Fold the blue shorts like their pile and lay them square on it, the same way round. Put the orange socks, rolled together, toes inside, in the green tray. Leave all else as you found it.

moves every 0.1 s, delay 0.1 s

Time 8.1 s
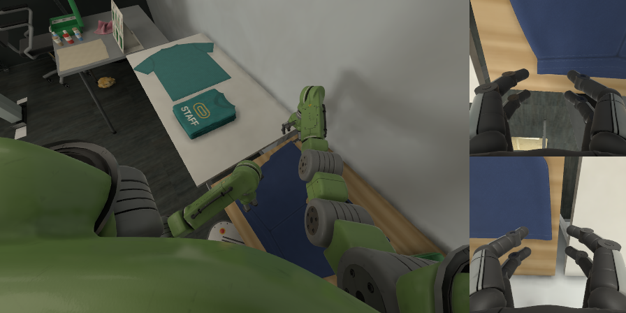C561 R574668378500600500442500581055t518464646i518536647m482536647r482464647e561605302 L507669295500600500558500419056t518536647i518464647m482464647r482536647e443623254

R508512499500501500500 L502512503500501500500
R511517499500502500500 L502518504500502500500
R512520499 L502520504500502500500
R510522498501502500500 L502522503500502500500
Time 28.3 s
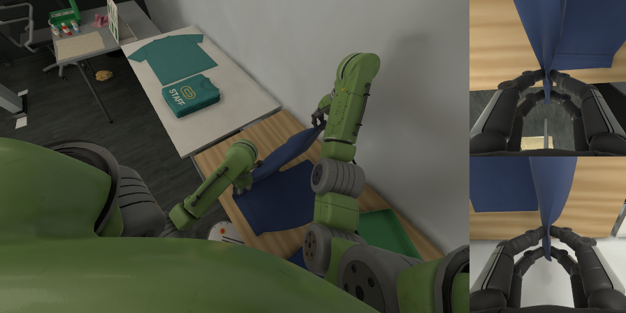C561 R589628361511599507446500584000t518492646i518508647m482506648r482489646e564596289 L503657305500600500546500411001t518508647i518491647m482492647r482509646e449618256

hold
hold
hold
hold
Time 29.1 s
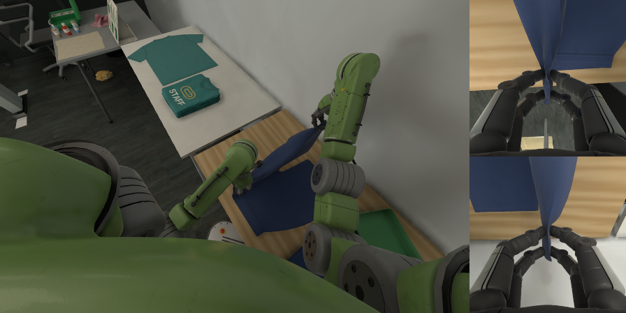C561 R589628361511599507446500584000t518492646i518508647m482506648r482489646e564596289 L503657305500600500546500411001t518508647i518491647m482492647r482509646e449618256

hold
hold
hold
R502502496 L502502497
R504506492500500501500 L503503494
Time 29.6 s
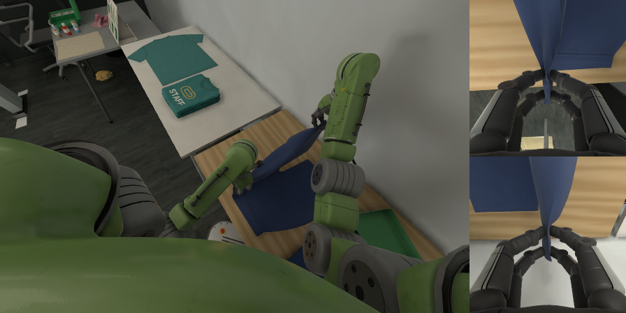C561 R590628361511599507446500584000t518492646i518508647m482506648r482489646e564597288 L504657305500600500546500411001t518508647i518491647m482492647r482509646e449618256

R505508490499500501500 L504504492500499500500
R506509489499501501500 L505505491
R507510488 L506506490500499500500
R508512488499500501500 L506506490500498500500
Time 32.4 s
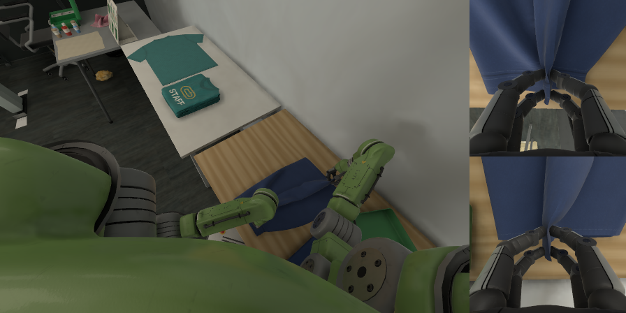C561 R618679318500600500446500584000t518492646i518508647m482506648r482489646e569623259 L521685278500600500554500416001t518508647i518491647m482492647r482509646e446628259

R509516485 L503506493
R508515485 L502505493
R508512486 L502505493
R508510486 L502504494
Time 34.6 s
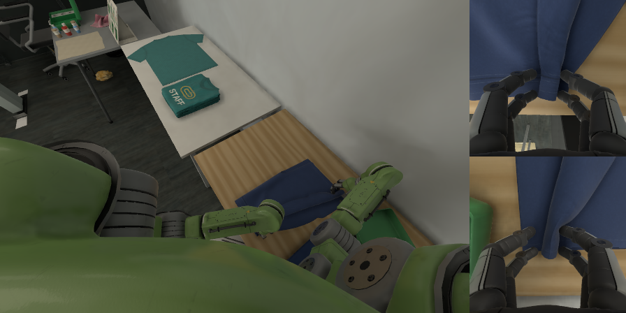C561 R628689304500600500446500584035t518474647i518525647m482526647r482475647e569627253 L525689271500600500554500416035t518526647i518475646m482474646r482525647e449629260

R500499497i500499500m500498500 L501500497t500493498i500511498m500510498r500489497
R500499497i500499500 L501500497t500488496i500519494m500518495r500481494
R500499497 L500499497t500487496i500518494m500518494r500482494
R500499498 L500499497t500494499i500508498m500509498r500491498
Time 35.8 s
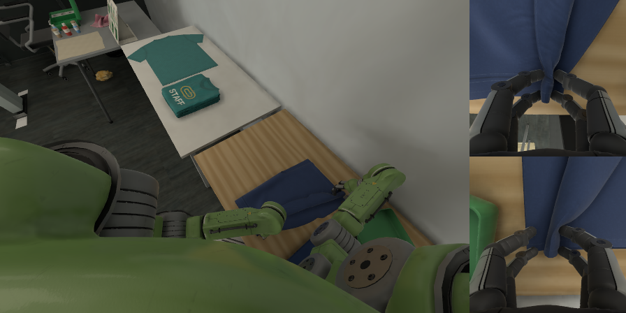C561 R628689303500600500446500584032t518476647i518524647m482524647r482476647e569627253 L526689270500600500554500416013t518516646i518487645m482486645r482513645e449629260

L499499500
Li500499500
hold
Lr500501500
R499499499 Lt500502500i500498500m500498500r500502500
R500499498 L500500498t500507501i500493501m500493501r500508501
R501498497 L501500497t500512501i500487501m500487501r500514501
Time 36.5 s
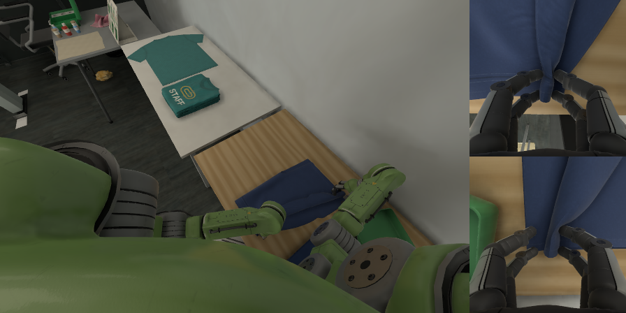C561 R628689303500600500446500584032t518476647i518524647m482524647r482476647e569627253 L526689270500600500554500416017t518517646i518484646m482484646r482515646e449629260

R501498497 L501499496t500512500i500486500m500487500r500514500
R501498496 L501499496t500508500i500490500r500510500
R501498495e500496499 L501499496e501501500
R501498495 L501498495e503503500
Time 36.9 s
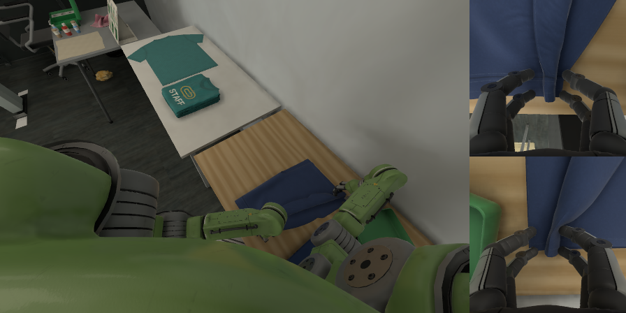C561 R629689301500600500446500584032t518476647i518524647m482524647r482476647e570627252 L527689268500600500554500416043t518530647i518471647m482471647r482529646e450629260

R501498496 L502498495e503502500
R502498496 L503498495e503500500
R502497496 L502498495
R501498496 L502499494
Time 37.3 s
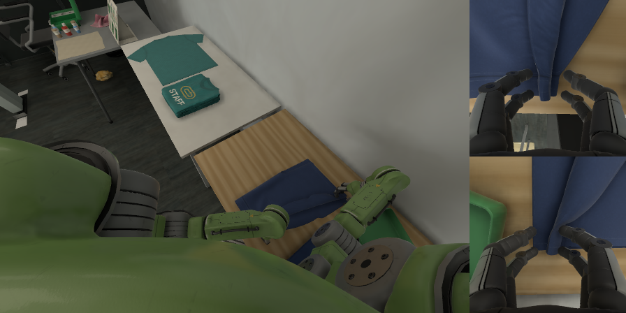C561 R630688300500600500446500584032t518476647i518524647m482524647r482476647e570626252 L528689266500600500554500416045t518530647i518470647m482470647r482530647e451630261

R501498496 L502499494
R501498496 L502498495
R501498497 L502498495
R500498498
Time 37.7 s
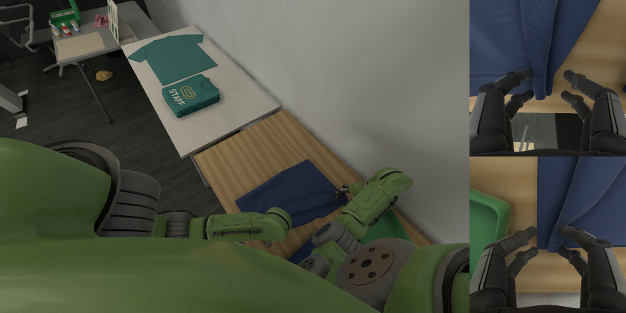C561 R631688298500600500446500584032t518476647i518524647m482524647r482476647e570626252 L529688264500600500554500416045t518530647i518470647m482470647r482530647e452629261

L500499498
hold
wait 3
R500499498 L500500498
L502500496500501500500
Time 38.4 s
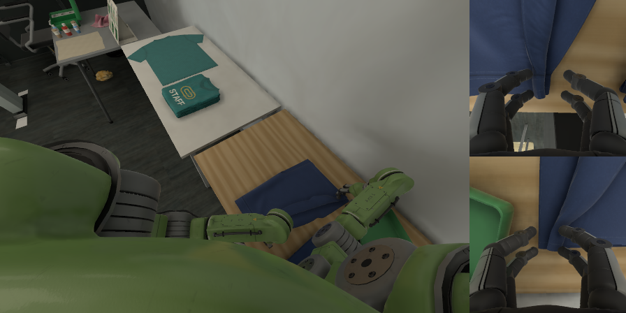C561 R631688298500600500446500584032t518476647i518524647m482524647r482476647e570626251 L530688264500600500554500416045t518530647i518470647m482470647r482530647e453629261

R501499497 L503500494500502500500
R501499496 L503500493500503500500
R502499496 L503500493500504500500
R502499495 L503500492500504500500
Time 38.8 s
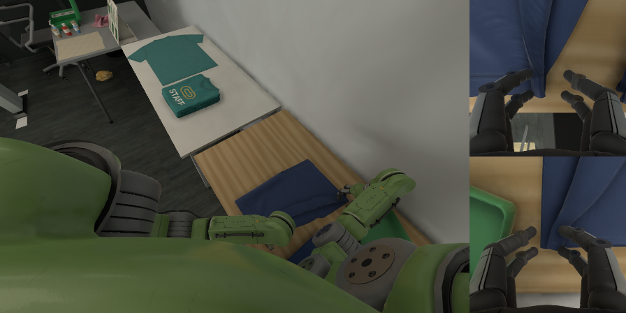C561 R632688297500600500446500584032t518476647i518524647m482524647r482476647e570626251 L531688261500600500551500414045t518530647i518470647m482470647r482530647e454629261

R502498495 L504499491500504500500
R501496495 L505498490500504500500
R501494496 L504497492500505500500
R501493497 L503496494500505500500
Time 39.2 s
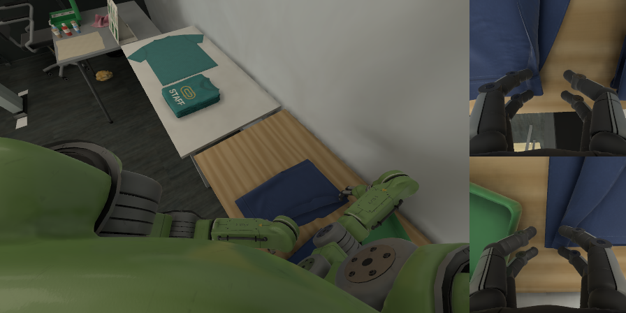C561 R633687295500600500446500584032t518476647i518524647m482524647r482476647e570626251 L533688258500600500546500411045t518530647i518470647m482469647r482530647e457629261

R500491498 L501494496500505500500
R498489498 L499492499500505500500
R497487498 L498489500500505500500
R496485498 L498486501500505499500
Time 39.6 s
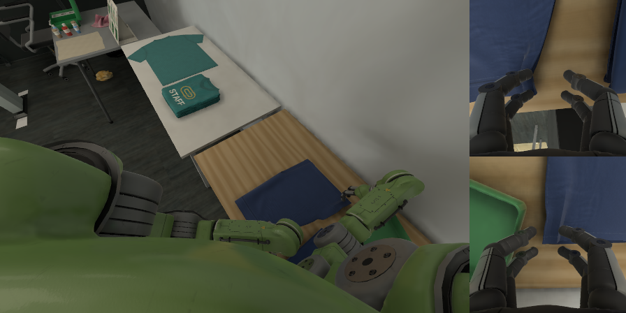C561 R633683294500600500446500584032t518476647i518524647m482524647r482476647e570625250 L534685257499600500539500408045t518530647i518470647m482469647r482530647e457628261

R497482499 L498482501500505499500
R496481499 L497481502500505500500
R496481499 L497480503500504501500
R495482498 L497481504500504501500
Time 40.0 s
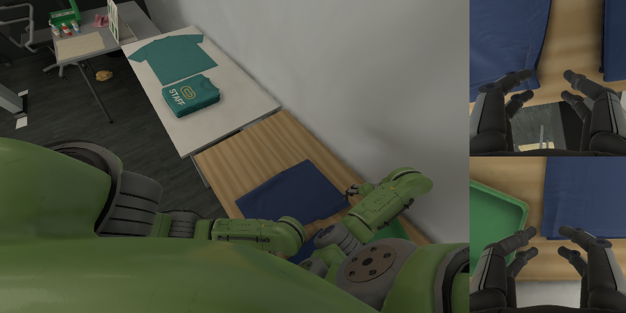C561 R632676294500600500446500584032t518476647i518524647m482524647r482476647e569622250 L534678258500600500532500405045t518530647i518470647m482469647r482530647e457626261

R496484498 L497483504500503500500
R496486499 L496486503500503500500
R497492500 L497492502
hold
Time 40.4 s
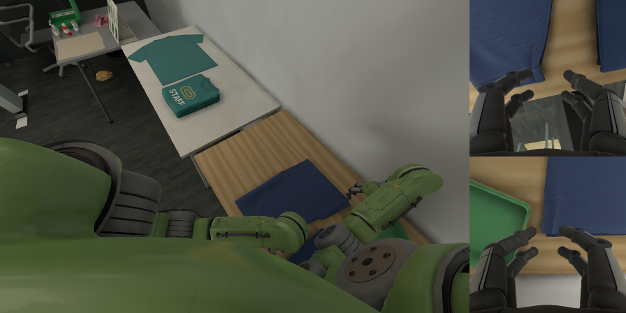C561 R631670294500600500446500584032t518476647i518524647m482524647r482476647e569620250 L533671259500600500527500404045t518530647i518470647m482469647r482530647e457624261

hold
R499499499
L499499499 B500500499
B501502494
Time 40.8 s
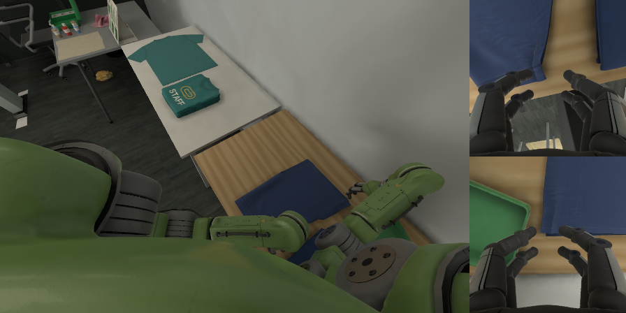C561 R631670294500600500446500584032t518476647i518524647m482524647r482476647e569620250 L533671260500600500527500404045t518530647i518470647m482469647r482530647e457623261

Le497494500 B502504484
Re500501500 Le498493500 B504508471
B506511459
B508514449
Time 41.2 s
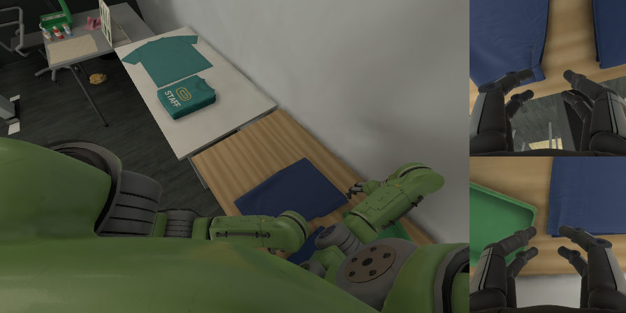C561 R631670294500600500446500584032t518476647i518524647m482524647r482476647e568621250 L532671260499600500527500404045t518530647i518470647m482469647r482530647e456622263

B510516440
B511518433
B512520427
B513520423
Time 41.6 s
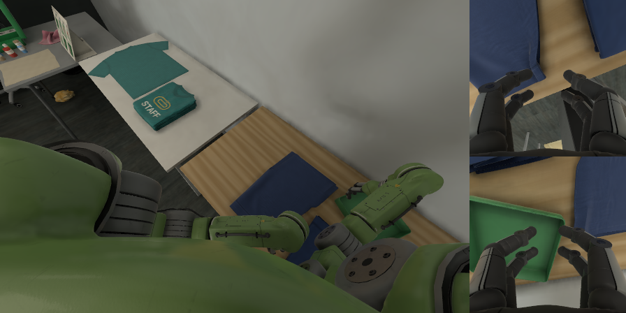C561 R631670294500600500446500584032t518476647i518524647m482524647r482476647e569621249 L532671260500600500527500404045t518530647i518470647m482469647r482530647e457622263

B513521421
B513521422
B512520423
B512519427
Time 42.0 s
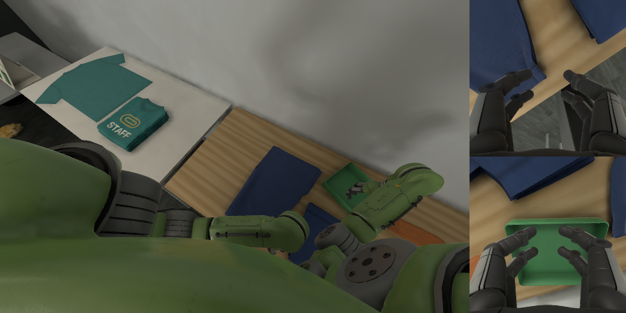C561 R631670294500600500446500584032t518476647i518524647m482524647r482476647e569621249 L533671259500600500527500404045t518530647i518470647m482469647r482530647e457622263

B511518433
B509516441
B508513450
B506510460
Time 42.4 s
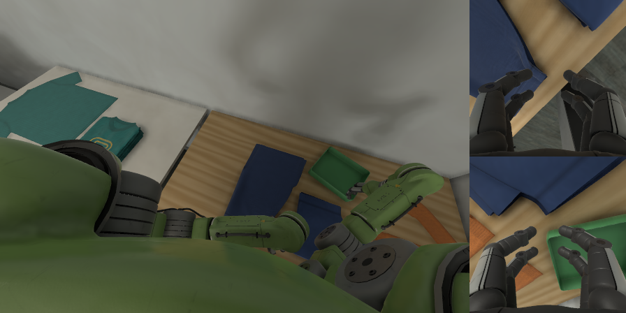C561 R631670293500600500446500584032t518476647i518524647m482524647r482476647e569621249 L533671259500600500527500404045t518530647i518470647m482469647r482530647e457622262

B504508471
B502505483
hold
hold
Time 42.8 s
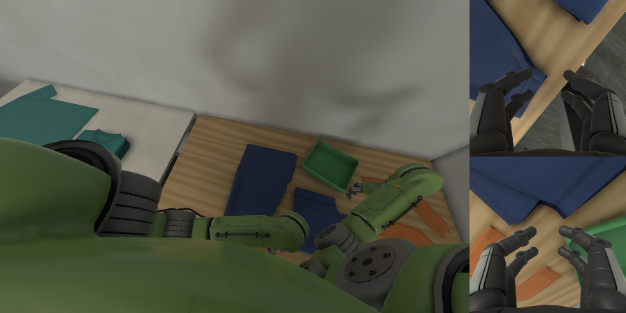C561 R631670293500600500446500584032t518476647i518524647m482524647r482476647e569621250 L533671259500600500527500404045t518530647i518470647m482469647r482530647e457622261

hold
hold
hold
hold
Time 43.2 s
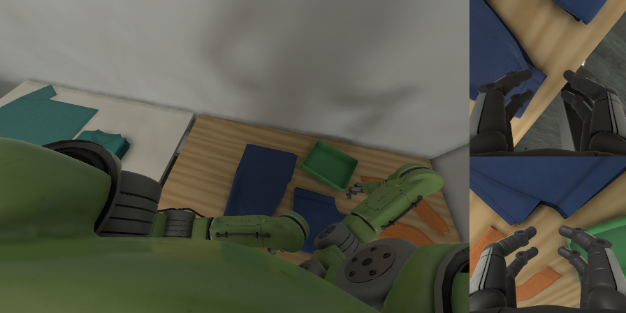C561 R631670294500600500446500584032t518476647i518524647m482524647r482476647e569621250 L532671259500600500527500404045t518530647i518470647m482469647r482530647e457622261

hold
hold
hold
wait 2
R490499502500497500500t500496500i500503500m500504500r500496500 L494500503500501500500t500502500i500498500m500498500r500502500
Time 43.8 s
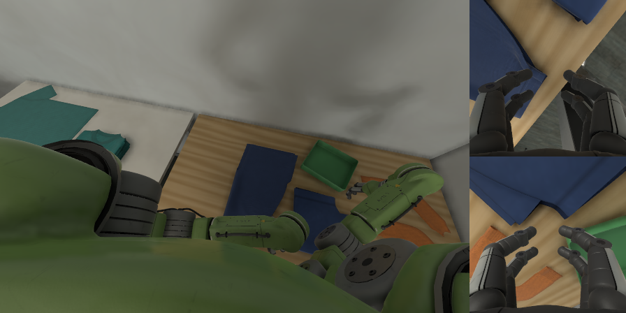C561 R631670294500600500446500584032t518476647i518524647m482524647r482476647e569621250 L533671259500600500527500404045t518530647i518470647m482469647r482530647e457622261

R482499504500493500500t500492500i500508500m500508500r500492500 L490499506500502500500
R476499504500491500500t500492500 L487499508500502500500
R473499504500490500500m500505500 L486500509500503500500
R472499505500489500500 L485500510500503500500
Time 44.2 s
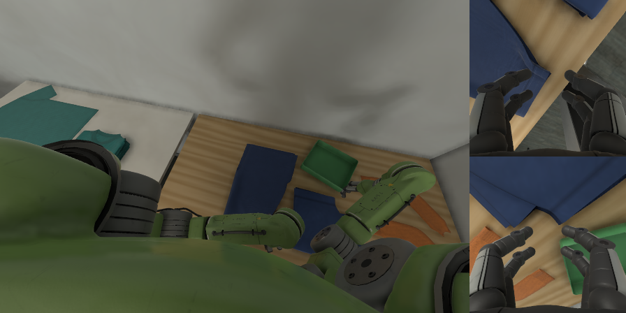C561 R623670295500600500438500578046t518469647i518531647m482531647r482469647e563622247 L529671262499600500525500403048t518532647i518468647m482468647r482532646e452622261

R471499506500488500500 L484500510500503500500
R468499505500488500500 L483500510501503500500
R466500505500487500500 L482500511501504500500
R464500504500485501500 L482500511500504500500
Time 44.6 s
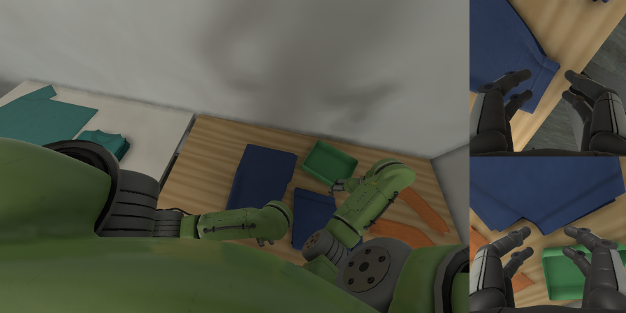C561 R611670298501600500425501566048t518468647i518532647m482532647r482468647e556622243 L522671267500600500520500402048t518532647i518468647m482468647r482532646e446622260

R463499504500484501500 L481500511500504500500
R462500503501484501500 L481500512500505500500
R462500503501483500500 L481500512501505500500
R463500502500483500500 L481500510501504500500
